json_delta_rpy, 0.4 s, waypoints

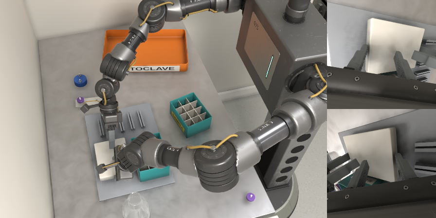R 672 42 48, 12 54 -83, 10 -84 -53, 58. L 666 151 46, 26 -39 -88, -9 -92 38, 57. Camera 657 810 1174, -15 -61 -78, -97 23 0

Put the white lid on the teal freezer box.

{"right": {"position": {"x": -0.5, "y": 3.2, "z": 66.0}, "rotation": {"roll": 0.6, "pitch": 0.0, "yaw": 0.2}, "grip": 0.51}, "left": {"position": {"x": 0.0, "y": -2.9, "z": 64.9}, "rotation": {"roll": -0.5, "pitch": -0.1, "yaw": -0.3}, "grip": 0.51}}
